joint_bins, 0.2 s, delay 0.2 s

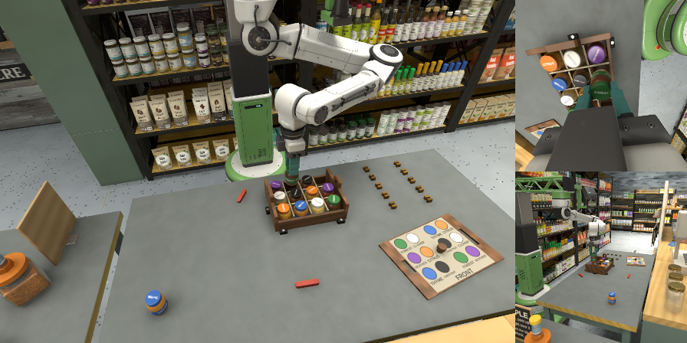R joints -75 76 104 136 -71 -90 28, 584 32 128, 0 0 -100, -100 0 0, 35. Torso joints 507. Base. Camera 1214 -148 689, -75 9 -66, 17 98 -7

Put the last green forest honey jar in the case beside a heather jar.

126 124 137 123 135 133 134 67 128 128 128 128
